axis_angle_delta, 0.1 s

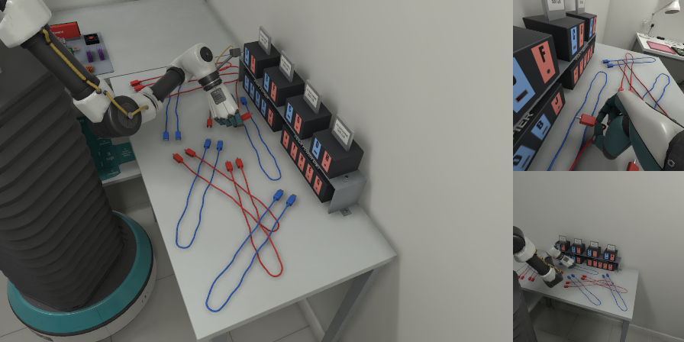R 338 -545 33, 29 -32 -90, -78 -62 -3, 0, tips 16 37 106, 19 52 108, 7 45 63, -10 43 56, -22 42 50. Base. Camera -501 -871 825, 64 20 -75, 36 -93 6

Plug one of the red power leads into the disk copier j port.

position: 0.5 -2.8 -1.6; rotation: 0.01 0.00 -1.00 8.0; thumb: 0.2 0.8 -0.4; index: 0.1 -0.8 -0.5; middle: 0.0 0.0 0.0; ring: 0.0 0.0 0.0; little: 0.1 -0.1 0.1
base: 0.0 0.0 0.0
